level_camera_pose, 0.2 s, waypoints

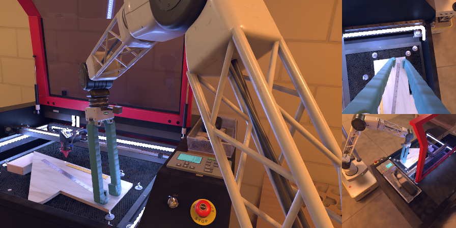R -189 476 707, 13 99 -11, -52 -2 -86, 35. Camera 1280, 2 24 97, 100 -7 0
R453619427513599489448498414035

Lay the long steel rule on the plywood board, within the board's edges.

R453608427514598489449498414071
